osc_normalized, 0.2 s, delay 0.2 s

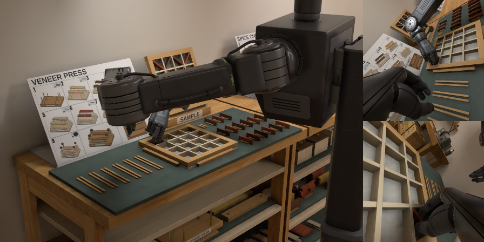R 572 -104 34, 23 23 -95, -50 86 9, 4, tips 11 30 105, 18 47 106, 3 46 104, -8 33 56, -18 33 51. L 519 109 164, 0 0 -100, -49 87 0, 13, tips 13 -27 105, 20 -52 106, 5 -52 105, -8 -34 56, -18 -33 50. Base. Camera -320 1216 705, 48 -80 -35, -86 -51 0

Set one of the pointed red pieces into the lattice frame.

[-0.004, -0.006, 0.064, -0.001, 0.001, -0.006, 0.75, 0.000, -0.015, 0.000, 0.000, 0.020, 0.000, 0.000, 0.019, 0.001, 0.000, 0.000, 0.000, 0.000, 0.000, 0.000, 0.000, 0.000, 0.000, 0.000, 0.000, 0.000, 0.68, 0.000, 0.000, 0.000, 0.000, 0.000, 0.000, 0.000, 0.000, 0.000, 0.000, 0.000, 0.000, 0.000, 0.000, 0.000, 0.000, 0.000, 0.000]
